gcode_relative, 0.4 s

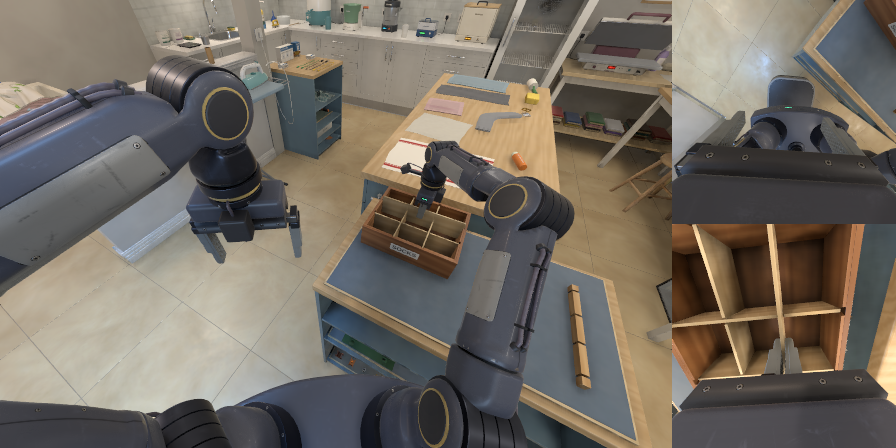R 608 -347 92, 0 0 -100, 82 -58 0, 3. L 295 91 355, 0 0 -100, 0 -100 0, 110. Base. Camera 52 -8 667, 68 -6 -73, -9 -100 0

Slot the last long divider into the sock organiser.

T1 G91 G1 X-0.1 Y0.1 Z-23.0 A0.0 B0.0 C0.0 S0.3
